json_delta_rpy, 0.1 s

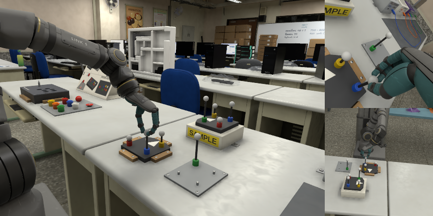R 416 22 88, 1 0 -100, 31 -95 0, 11, tips 11 27 104, 17 51 105, 3 49 105. Base. Camera 34 -434 326, 67 69 -28, 72 -69 2

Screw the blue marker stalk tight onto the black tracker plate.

{"arm": {"position": {"x": -0.1, "y": 0.0, "z": -0.4}, "rotation": {"roll": -0.1, "pitch": 0.2, "yaw": -11.6}, "grip": 0.00}}
